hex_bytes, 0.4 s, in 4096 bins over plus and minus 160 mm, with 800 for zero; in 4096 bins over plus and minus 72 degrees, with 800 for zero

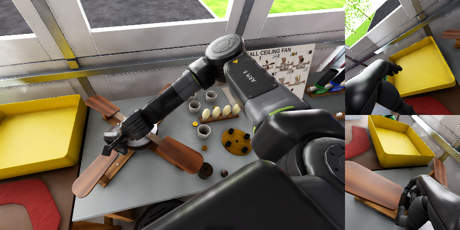R -213 549 253, -10 98 -18, -85 1 53, 13, tips 16 27 106, 18 66 109, 6 45 63, -10 43 56, -22 42 51. L -521 325 161, 0 100 0, 47 0 -88, 96, tips 15 12 123, 21 -106 124, 4 -106 125, -13 -107 122, -28 -104 102. Base. Head -28 52. Camera 650, 0 79 61, 100 0 0

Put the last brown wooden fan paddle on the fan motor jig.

7E67FE82880F7A67FAFEE8008008008008008008008008008008008008008008008037FC801800800800000800800800800800800800800800800800800800800800800800800800800
